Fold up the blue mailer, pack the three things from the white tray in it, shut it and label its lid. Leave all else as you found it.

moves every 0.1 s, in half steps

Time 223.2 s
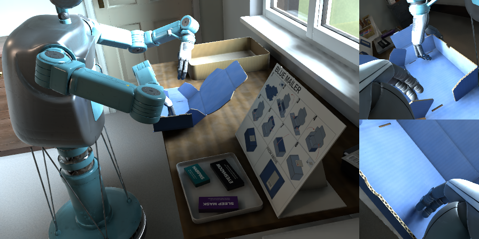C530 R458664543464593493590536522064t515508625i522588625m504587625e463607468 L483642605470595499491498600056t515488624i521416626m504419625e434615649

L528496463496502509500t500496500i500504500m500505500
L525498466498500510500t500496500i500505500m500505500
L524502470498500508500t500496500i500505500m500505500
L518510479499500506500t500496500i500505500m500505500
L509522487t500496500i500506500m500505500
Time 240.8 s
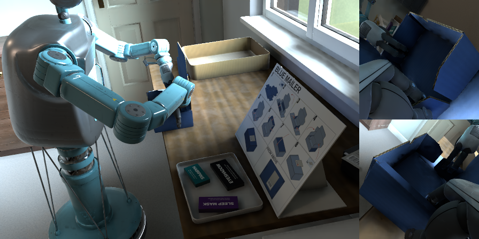C530 R479665535499600500484500599015t516536624i522565626m503566625e454610449 L472661593519598502485500599000t515463624i521452625m503450625e408628659

Rt499493500i499503500m501503500
Rt499494501
Rm501500500
hold
Rm501499500
hold
Ri500499500
Ri499498500
Rm500498500
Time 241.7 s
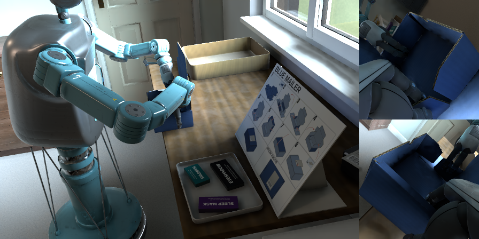C530 R479665535500600500484500599025t515528625i521568626m505568626e454610449 L472661593520598502485500599000t515463624i522452625m503450625e408628659

R502496500
R502492500m499498499
R500474500
R500452500i501498499
R500436500496500497500e513464495
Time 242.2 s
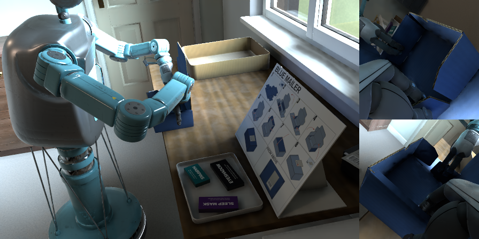C530 R479659536500600500483500599024t515528625i521567625m504567625e454608449 L472661593519598502485500599000t515463624i522452625m503450625e408628659

R498432502491500496500e516456499
R491444506481500492500 L500510502
R481464512469500483500
R479482512465502481500i500499501m500499501
R484490509469502483500 Lm502509495
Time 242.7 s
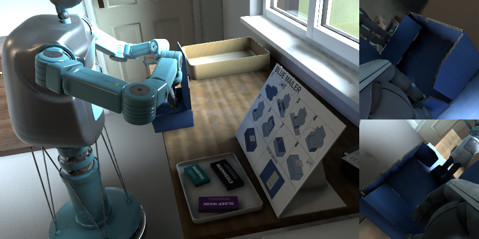C530 R477647536509598483485518597023t515528625i521566625m504566625e461597454 L472661593519598502485500599000t515463624i522452625m503450625e408628659

R489494506480502490500
hold
R500500500498500500500 Lm501510494
hold
hold
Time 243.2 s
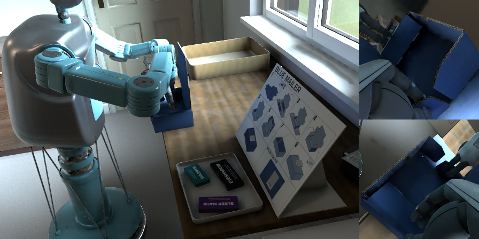C530 R475646537515594471488531594022t515528625i521565626m504565626e463595458 L472661593520598503485500599000t515463624i522452625m505450625e408628659

R502504502505498503500t500496500i500505500m500505500
R504506501513498509500t500490500i500511500m500510500
R509508496520498514500t500489500i500511500m500511500
R514508493525500515500
R514510493525500515500
